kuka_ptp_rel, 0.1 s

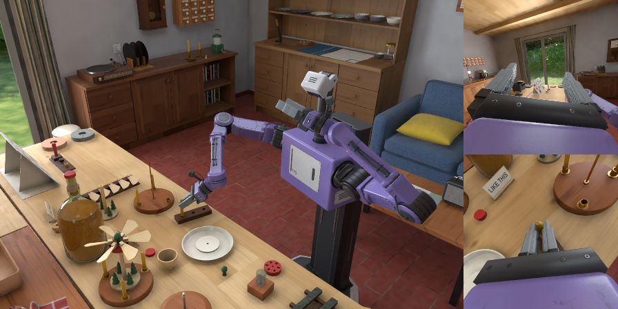R joints 106 49 59 113 13 89 80, 598 -264 827, 69 -35 -63, -46 -89 0, 13. L joints 152 78 86 133 93 14 22, 331 96 1369, 47 -81 34, -78 -57 -27, 94. Torso joints 625. Base. Camera 1132 1113 1852, -44 -77 -47, -86 50 -1

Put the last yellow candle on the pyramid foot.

R: PTP_REL {A1 1.86, A2 3.23, A3 -0.89, A4 2.18, A5 -0.24, A6 1.15, A7 -1.03}
R: GRIP(8.7)
L: PTP_REL {A1 0.01, A2 -0.09, A3 -0.03, A4 -0.04, A5 -0.18, A6 -0.01, A7 0.18}
